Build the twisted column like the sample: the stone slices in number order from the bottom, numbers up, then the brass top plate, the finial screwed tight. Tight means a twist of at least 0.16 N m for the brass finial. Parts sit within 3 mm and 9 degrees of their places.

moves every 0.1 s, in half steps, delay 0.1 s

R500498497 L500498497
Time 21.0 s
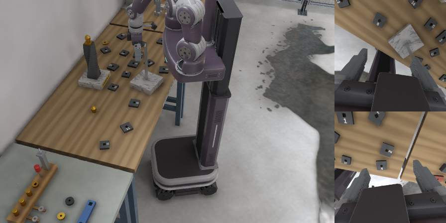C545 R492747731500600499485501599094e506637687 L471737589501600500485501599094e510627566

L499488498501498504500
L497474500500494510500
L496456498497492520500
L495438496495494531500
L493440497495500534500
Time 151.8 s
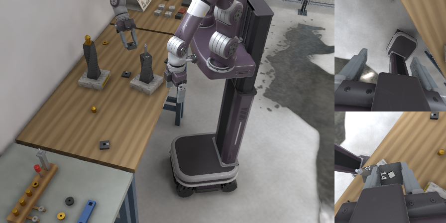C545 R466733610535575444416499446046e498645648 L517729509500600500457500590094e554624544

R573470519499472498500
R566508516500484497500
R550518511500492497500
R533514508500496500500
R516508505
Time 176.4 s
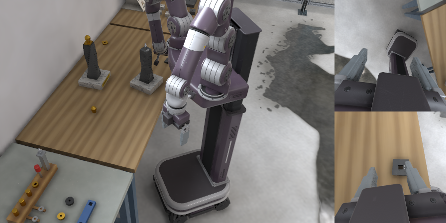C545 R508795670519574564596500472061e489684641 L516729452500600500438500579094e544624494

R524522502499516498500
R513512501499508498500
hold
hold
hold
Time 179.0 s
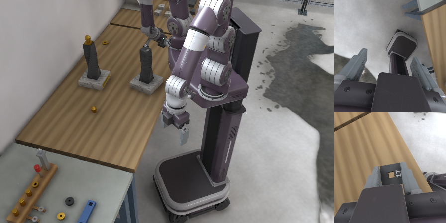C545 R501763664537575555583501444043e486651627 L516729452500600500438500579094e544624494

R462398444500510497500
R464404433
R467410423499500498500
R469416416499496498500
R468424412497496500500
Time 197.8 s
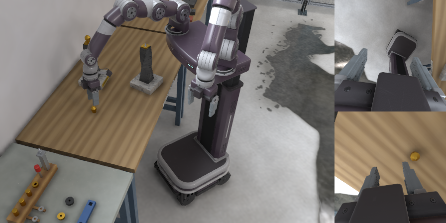C545 R417778548500599489443509582052e459679589 L543729488500600500424500565094e563624535

R480566547516498501500
R494564519507500503500
R501554504
R503534500
R503514500
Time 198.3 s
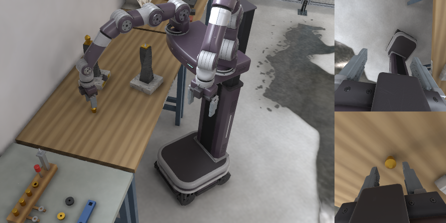C545 R412795557500600500442500581052e456693589 L543729487500600500424500565094e563624535

hold
hold
hold
hold
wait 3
R505510506499500498503
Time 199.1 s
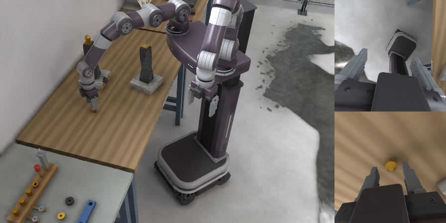C545 R412795557500600500442500581052e456693588 L543729488500600500424500565094e563624535

R507524510
R505532506500500500497
R502532503
R501526502
R501518502
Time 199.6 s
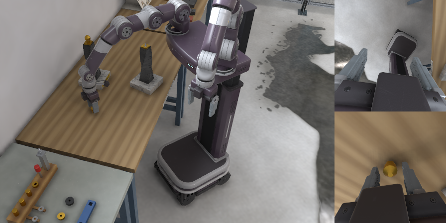C545 R413803558500600500442500581050e455699589 L543729488500600500424500565094e563624535

R502510503
hold
R501498502
R501498502500500500470
R501498502
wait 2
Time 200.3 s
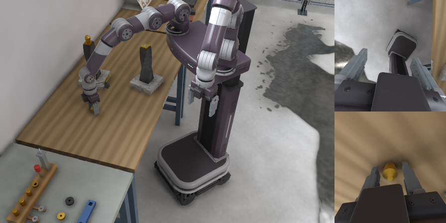C545 R413804558500600500442500581050e455701589 L543729488500600500424500565094e563624535

hold
hold
hold
hold
R501478502
R504454505500494500500
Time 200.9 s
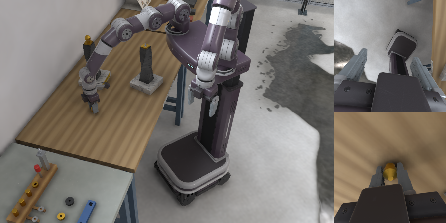C545 R413803558500600500442500581029e455699589 L543730488500600500424500565094e563624535

R517428520500474500500
R530412538500452500500
R538410549502438499500
R543416556503430498500
R548422556502428499500
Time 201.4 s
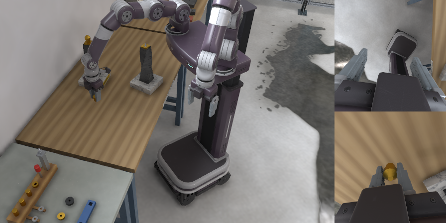C545 R419784566500600499415500553029e459671594 L543729488500600500424500565094e563624535

R553422556502428499500
R558422557503428498500
R561422557503428498500
R565422556502428499500
R571424557502428499500e555418542
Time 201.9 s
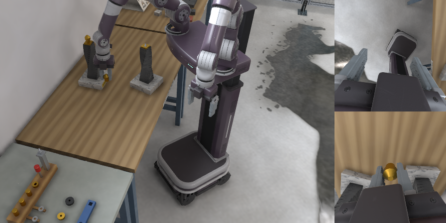C545 R434763581500600500401500487029e471646604 L543729488500600500424500565094e563624535

R574424558502428499500e562422544
R574424558502428499500e571428550
R577426558502428499500
R577424558502428499500
R577424558503428498500
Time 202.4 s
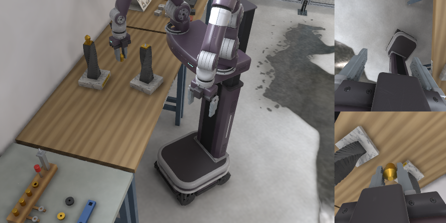C545 R454742596499600499432499426029e493626619 L543730488500600500424500565094e562623534

R577428558503428498500
R575446557502432499500e605478560
R571472554502440499500e591492550
R559498544502456499500e558502532
R543516533502470499500e528504514
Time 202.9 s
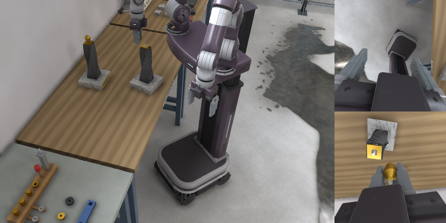C545 R474729611499600500487499401029e517620634 L543729488500600500424500565094e563624535

R528520522502480499500e512504506
R518512514502488499500e507502503
R509504509e503500500
Re502500499
hold
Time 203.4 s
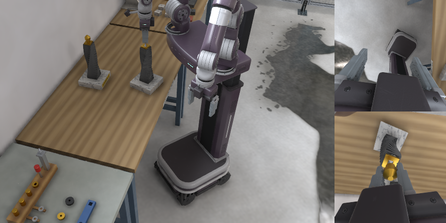C545 R480732616500600500501500400029e519621635 L543729488500600500424500565094e562624534

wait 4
R500500500
hold
hold
hold
R500500503
R500506503
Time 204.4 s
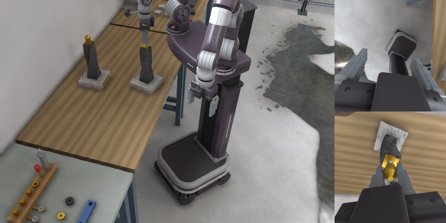C545 R480733616500600500501500400029e519621634 L543729488500600500424500565094e562624534

R500508500
R500508500
R501510502
R501510502
R501508502
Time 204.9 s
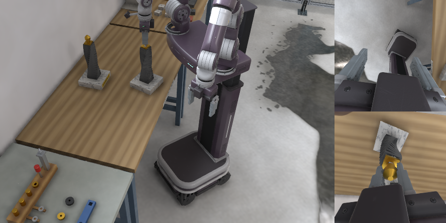C545 R480736616500600501500501400029e515621633 L543729488500600500424500565094e562624534

R501506502
R501498502
hold
hold
hold
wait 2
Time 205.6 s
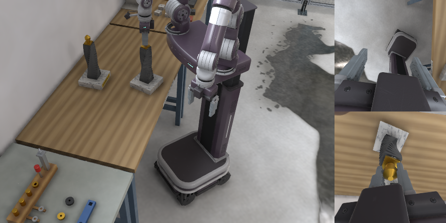C545 R480736615500600500500500400029e515621633 L543729488500600500424500565094e562624534

R501500502499548498500e507504503
R501500502499598498500
R502500503498616501500
R502500503498616501500
R502500503499616498500
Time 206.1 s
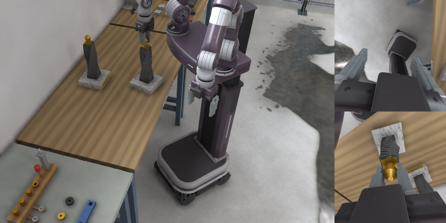C545 R480736616500600500427500431029e516622633 L543729487500600500424500565094e563625535

R502500503499616498500
R502500503500616500500
R502500503500616500500
R502500503498616501500
R504500502498616501500
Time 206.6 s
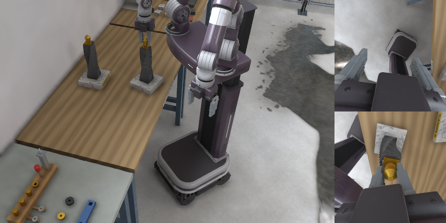C545 R480736616500600500411499546029e516622633 L543729488500600500424500565094e563625535

R504500502499616498500
R504500502499616498500
R504500502499616498500
R504500502499614498500
R504500502500614500500
